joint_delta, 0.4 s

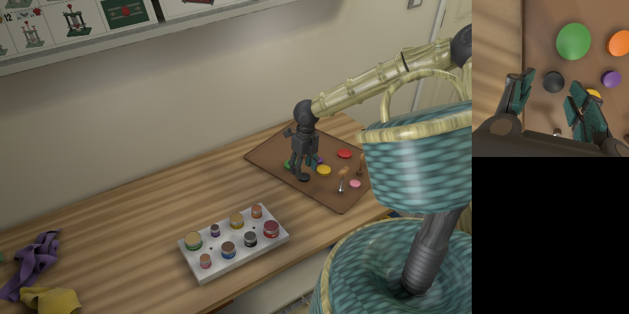R joints 132 28 35 108 -58 -54 36, 717 -158 57, 0 1 -100, 25 -97 -1, 61. Torso joints 518. Camera -193 346 949, 75 -21 -63, -32 -94 -7

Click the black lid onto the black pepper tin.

R496501494496494505497500
